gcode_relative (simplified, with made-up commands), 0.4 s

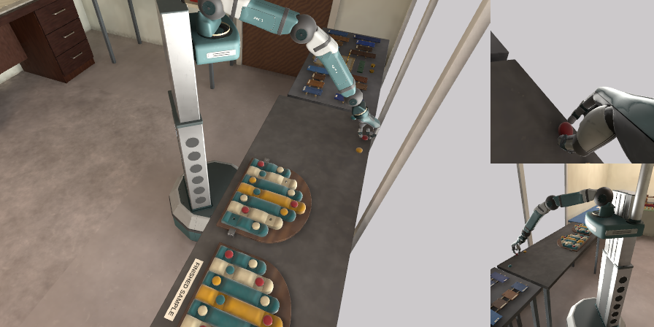R 675 -337 29, 0 0 -100, 86 -50 0, 13, tips 15 28 124, 15 68 126, 7 44 72. Base. Camera -189 -1177 997, 21 64 -74, 96 -29 2

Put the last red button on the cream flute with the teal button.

G91 G1 X-54.7 Y-19.4 Z46.2 A-0.1 B0.0 C-3.4 S8.7
M100 (thumb) 0.0 0.9 -0.2
M100 (middle) 0.1 0.1 -1.1
